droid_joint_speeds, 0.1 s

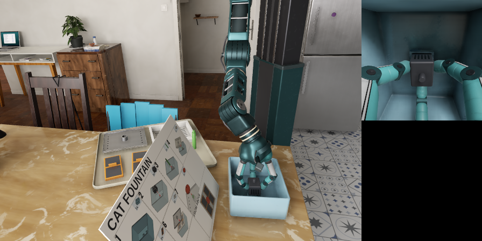R joints -60 31 43 46 -61 95, 252 459 50, -3 6 -100, 59 -81 -7, 37, tips 0 -27 152, 24 14 152, -23 13 151. Torso joints 784. Base. Camera 615 988 592, -22 -86 -46, -96 28 -6

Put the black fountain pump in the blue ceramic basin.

[-0.08, 0.16, -0.33, -0.06, 0.16, -0.01, 0.85, 0.000, 0.000, 0.000, 0.000, 0.000, 0.000, 0.000, 0.000, 0.000, 0.000, 0.000, 0.000, 0.00]
